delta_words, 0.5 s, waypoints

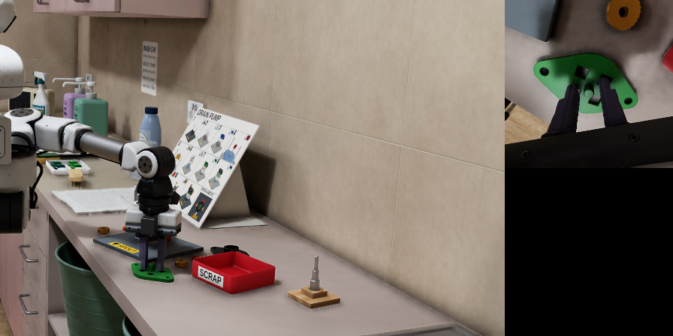R -186 499 1534, 1 100 0, 99 -1 -15, 25. Base. Camera 1434, 1 18 98, 100 -6 0

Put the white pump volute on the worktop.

R left 2 up 61 away 10 tipaway 0 B500500500
